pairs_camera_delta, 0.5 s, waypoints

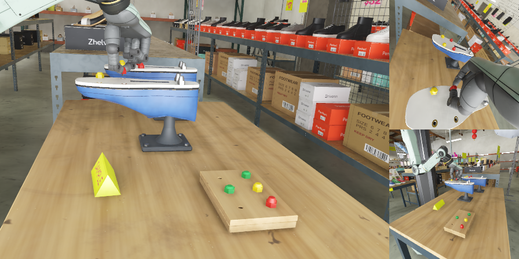R -166 -133 848, -6 96 29, 37 -25 90, 3, tips 22 39 128, 24 69 131, 8 54 76, -14 52 67. Base. Camera 297, 6 -96 -29

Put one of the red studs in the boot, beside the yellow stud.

position x=+0 y=+4 z=+1 rotation rx=+0.0 ry=+0.0 rz=-0.1 grip=-3 thumb thumb_x=+1 thumb_y=+5 thumb_z=-1 index index_x=+1 index_y=-7 index_z=-4 middle middle_x=+0 middle_y=+0 middle_z=+0 ring ring_x=+0 ring_y=+0 ring_z=+0 | base forward=+0 left=+0 turn_left=+0.0
